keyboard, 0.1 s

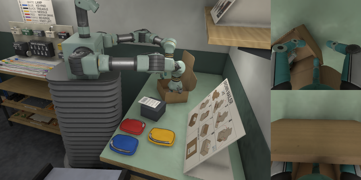R 268 642 1022, 2 100 9, -93 -1 37, 20, tips 0 -18 133, 15 9 133, -15 9 133. L 241 553 1182, 1 100 -2, -13 2 99, 64, tips 0 40 143, 36 -19 141, -35 -19 141. Base. Camera 645, 0 49 87, 100 -1 0

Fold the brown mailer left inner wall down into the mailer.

R> r15 z37 thumb 0 -7 2 index 11 6 1 middle -7 4 4 L> z3 middle 0 -1 0
